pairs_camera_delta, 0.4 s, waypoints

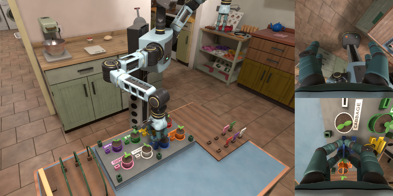R 43 184 850, -2 82 57, -58 -47 67, 0, tips 19 -8 130, 19 7 131, -19 6 130, -19 -9 130. L 491 -480 1215, -1 82 57, -37 53 -77, 112, tips 19 66 131, 19 -66 131, -19 -66 131, -19 66 131. Base. Camera 753, 1 -82 -57

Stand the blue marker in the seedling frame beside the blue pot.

R: position x=+0 y=+10 z=+8 thumb thumb_x=+0 thumb_y=+10 thumb_z=-5 index index_x=+0 index_y=-16 index_z=-8 middle middle_x=+0 middle_y=-14 middle_z=-7 ring ring_x=+0 ring_y=+14 ring_z=-7 | L: position x=+0 y=+0 z=+0 | base forward=+0 left=+0 turn_left=+0.0
